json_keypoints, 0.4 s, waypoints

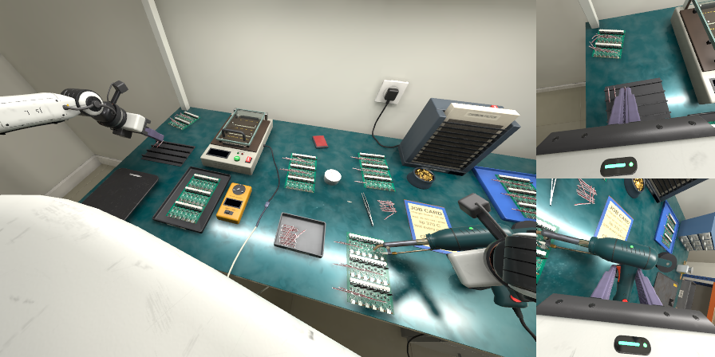R 447 -295 119, 51 -40 -76, 33 -73 61, 44. L 474 664 66, 56 11 -82, 20 -98 1, 1. Base. Head 27 50. Camera 139 35 519, 57 29 -76, 45 -89 0
{"right": {"points": [385.6, -246.8, 210.2, 436.7, -271.7, 99.8, 457.7, -318.1, 138.5]}, "left": {"points": [406.9, 651.4, 164.7, 476.0, 654.0, 66.0, 471.6, 675.0, 65.9]}, "base": [0.0, 0.0, 0.000], "head": [0.471, 0.871]}

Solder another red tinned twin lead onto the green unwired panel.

{"right": {"points": [385.2, -246.3, 210.5, 437.3, -273.4, 101.9, 456.4, -315.6, 137.2]}, "left": {"points": [402.6, 530.0, 182.7, 462.8, 513.8, 79.5, 464.5, 536.4, 79.4]}, "base": [-0.1, 0.0, 0.000], "head": [0.468, 0.871]}
